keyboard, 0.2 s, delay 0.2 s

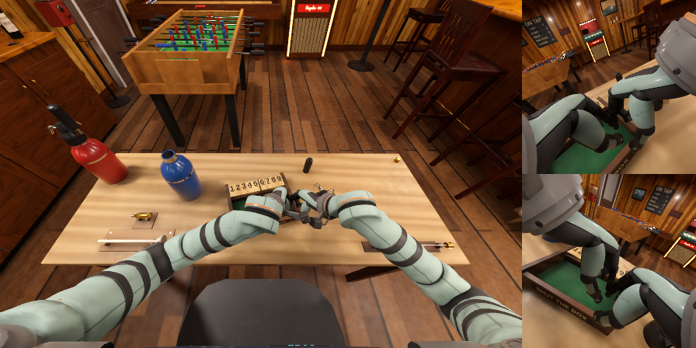R 98 498 234, -40 91 -10, -25 0 97, 17, tips 12 19 104, 12 61 106, 6 37 62. L 85 486 242, 42 91 0, 1 0 -100, 7, tips 13 -24 104, 13 -52 105, 5 -36 62. Base. Head 0 46. Camera 581, 0 80 60, 100 0 0

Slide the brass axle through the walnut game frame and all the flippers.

R> d2 x1 L> d2 s1 z3 index 0 -1 0 B -12 -35 -0.1
